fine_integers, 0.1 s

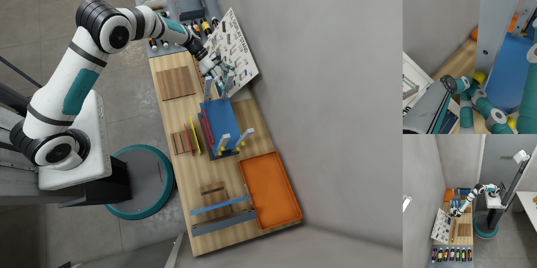R 687 192 248, 48 -72 -50, -71 1 -70, 0, tips 0 -8 147, 111 -36 131, -1 4 148, -12 4 150, -111 -36 131. Base. Camera 433 -254 1026, 11 29 -95, 96 -26 3
68730,19241,24792,15429,-22277,15616,3,0,-767,14725,11098,-3589,13080,-100,369,14820,-1178,430,14971,-11057,-3612,13109,0,0,0

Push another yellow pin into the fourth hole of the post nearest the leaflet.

68823,18301,24754,15320,-22236,15622,0,0,-367,14425,10687,-3427,13397,100,-31,14720,-228,181,14483,-10664,-3490,13416,3,-14,-4
